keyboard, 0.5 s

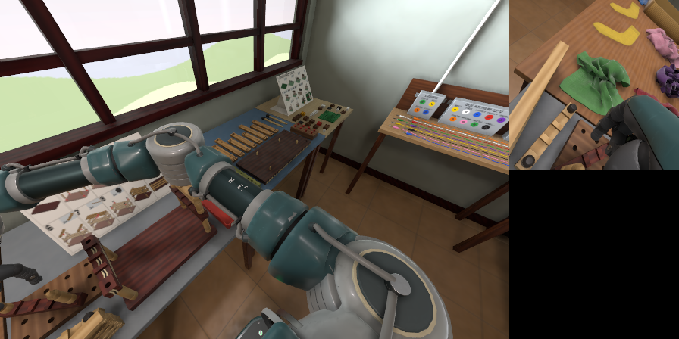R -485 423 73, 7 100 6, -65 10 -75, 29, tips 15 16 124, 15 77 125, 7 44 74, -10 40 66, -21 39 59. Base. Camera 670, 0 70 71, 100 0 0

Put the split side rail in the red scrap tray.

B 20 -88 -0.1
